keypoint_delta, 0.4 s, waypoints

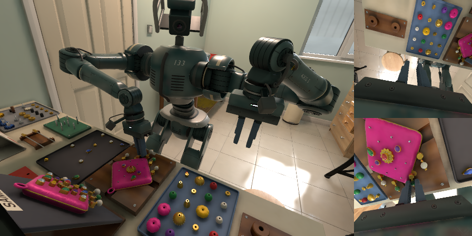R -101 412 502, 19 97 -17, -72 25 64, 11. L 188 240 363, -1 100 1, -89 -1 46, 20. Base. Camera 451, 3 46 89, 100 -7 0

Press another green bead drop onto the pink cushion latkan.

R502491496485506516499498501 L500500500 B500500500
